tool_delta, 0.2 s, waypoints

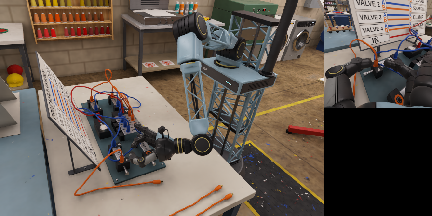R -70 634 664, -97 24 4, 4 0 100, 29, tips 0 -27 158, 30 123 158, 0 25 160, -30 125 157. Base. Camera 746, 4 54 84, 100 -8 0

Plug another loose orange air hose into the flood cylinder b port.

R514501473483484487498t500500500i500502499m500500500r500508492 B500500500
